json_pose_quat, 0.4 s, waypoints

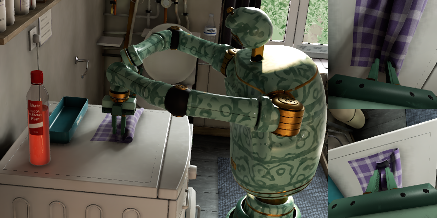R 503 -277 31, 1 0 -100, -96 28 -1, 18. L 561 -90 30, -1 -1 -100, -96 28 0, 18. Base. Camera 753 1631 853, -18 -90 -39, -98 17 6
{"right": {"position": [0.503, -0.277, 0.031], "rotation": [0.004, -0.598, 0.801, -0.002], "gripper": 0.018}, "left": {"position": [0.561, -0.090, 0.030], "rotation": [0.006, 0.599, -0.800, 0.001], "gripper": 0.018}, "base": [0.000, 0.000, 0.000]}

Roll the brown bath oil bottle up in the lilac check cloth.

{"right": {"position": [0.512, -0.275, 0.062], "rotation": [0.036, -0.597, 0.800, -0.050]}, "left": {"position": [0.568, -0.085, 0.064]}}
